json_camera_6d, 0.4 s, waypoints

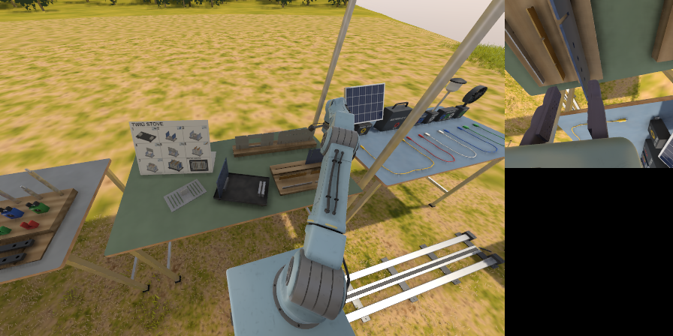R 396 -148 929, 1 70 72, -22 -70 68, 36. Base. Camera 743, 0 -69 -72
{"arm": {"position": [0.396, -0.148, 0.929], "rotation": [-0.976, 0.166, -0.143, -0.219, -0.698, 0.682], "gripper": 0.036}, "base": [0.000, 0.000, 0.000]}

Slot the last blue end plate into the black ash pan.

{"arm": {"position": [0.397, -0.145, 0.932], "rotation": [-0.976, 0.168, -0.141, -0.218, -0.704, 0.676], "gripper": 0.036}, "base": [0.000, 0.000, 0.000]}
